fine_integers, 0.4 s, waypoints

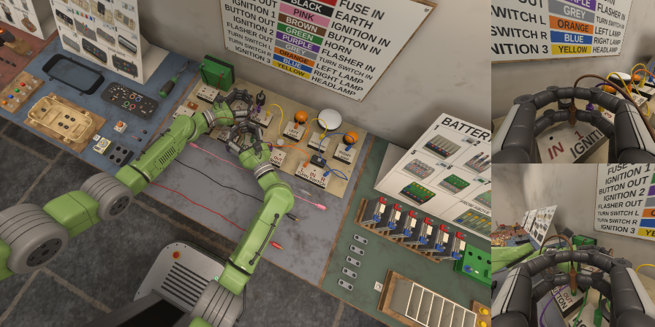R 661 -21 138, 58 81 -4, 81 -58 0, 0, tips 19 -7 131, 18 4 131, -18 11 130, -18 -11 130. L 805 0 81, 83 -55 -6, -56 -83 0, 0, tips 19 6 130, 18 -5 131, -18 -11 130, -18 11 130. Base. Camera 361 -210 790, 29 16 -94, 46 -89 -1
66109,-2137,13839,-16873,-8674,-16234,0,1889,-700,13149,1842,427,13083,-1842,1071,12969,-1842,-1139,13012,80511,-2,8110,19529,-5949,18318,0,1865,615,13046,1842,-481,13125,-1842,-1136,12976,-1842,1089,13043,0,0,0

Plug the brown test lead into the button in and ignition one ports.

66094,-2109,13853,-16877,-8675,-16231,0,1891,1069,11672,1842,-2078,10940,-1842,-1224,11325,-1842,1217,11343,80170,156,6831,19586,-5949,18262,0,1863,-1022,11785,1842,2052,10976,-1842,1201,11311,-1842,-1281,11320,3,-2,3
